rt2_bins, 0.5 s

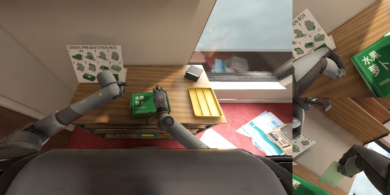R 484 -57 982, 87 9 -49, 49 2 87, 0, tips 17 40 123, 24 52 125, 6 55 124, -13 49 121. L 491 161 934, -22 -10 -97, -97 -9 23, 3, tips 17 -37 124, 24 -57 125, 6 -56 125, -13 -57 121. Base. Head 0 58. Camera 119 1 1489, 53 0 -85, 0 -100 0

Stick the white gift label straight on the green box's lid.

0 104 133 108 128 128 128 254 128 128 128 128 128 128 128 128 128 128 128 128 128 128 128 128 128 128 248 128 128 128 128 128 128 128 128 128 128 128 128 128 128 128 128 128
